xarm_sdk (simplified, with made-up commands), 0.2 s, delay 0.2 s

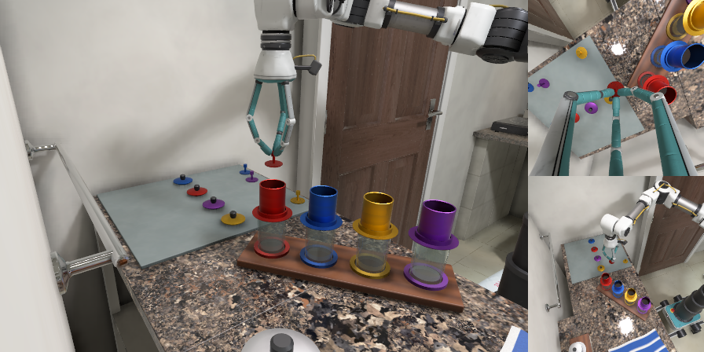R 607 -375 1101, 0 0 -100, 87 50 0, 7, tips 0 -10 199, 8 5 200, -8 5 200. Base. Camera 1043 194 1310, -55 -76 -35, -81 58 1
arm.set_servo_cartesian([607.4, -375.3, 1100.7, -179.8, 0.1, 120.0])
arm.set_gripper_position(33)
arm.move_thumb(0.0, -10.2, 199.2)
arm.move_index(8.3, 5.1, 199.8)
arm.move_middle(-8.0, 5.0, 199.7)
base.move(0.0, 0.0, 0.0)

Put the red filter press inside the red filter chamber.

arm.set_servo_cartesian([670.9, -293.4, 1129.5, -180.0, 0.0, 120.1])
arm.set_gripper_position(0)
arm.move_thumb(0.0, 0.1, 195.6)
arm.move_index(-6.0, -3.5, 193.8)
arm.move_middle(6.3, -3.7, 193.6)
base.move(-0.2, 0.1, 0.0)
